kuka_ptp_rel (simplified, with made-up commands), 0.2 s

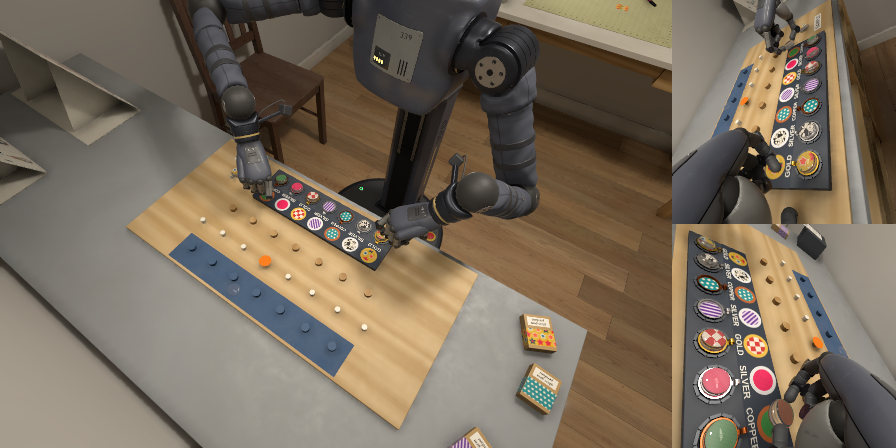R joints 79 48 -96 113 70 -43 12, 481 -89 863, 0 0 -100, 53 85 0, 13, tips 17 27 107, 17 66 108, 7 43 64, -10 41 57, -21 40 52. L joints 0 31 13 133 -116 100 154, 375 252 887, 0 -1 -100, -61 79 -1, 24, tips 16 -20 106, 16 -74 107, 6 -44 74, -10 -40 66, -22 -39 59. Torso joints 665. Base. Camera 785 420 1582, -41 -36 -84, -67 74 1

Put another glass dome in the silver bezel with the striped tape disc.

R: PTP_REL {A1 -1.52, A2 -5.92, A3 1.16, A4 3.50, A5 -8.61, A6 -4.46, A7 11.73}
R: GRIP(0.0)
R: SET_middle({middle_x 0.0, middle_y 1.0, middle_z -1.5})
L: PTP_REL {A1 -0.05, A2 0.00, A3 0.07, A4 -0.01, A5 0.04, A6 -0.02, A7 -0.05}
L: GRIP(24.2)
